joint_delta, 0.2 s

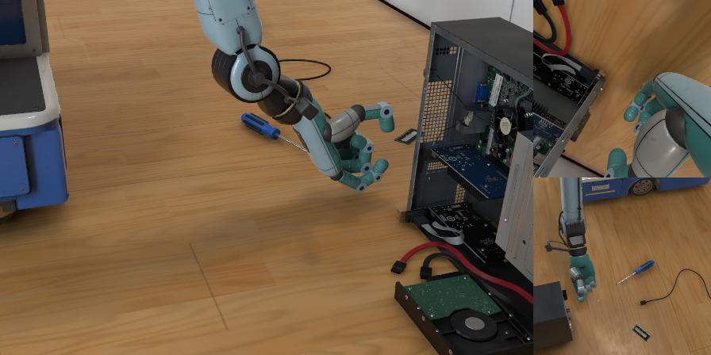R joints -77 90 51 21 -18 -33 -173, 389 745 91, 1 100 -4, 0 -4 -100, 27, tips 20 24 128, 19 87 130, 7 52 88, -12 48 78, -26 47 71. Camera 1283 236 573, -83 29 -47, 32 95 3

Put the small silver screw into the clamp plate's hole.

R495485502517508501575492t501507501i501493500m500500500r500500499l500500500
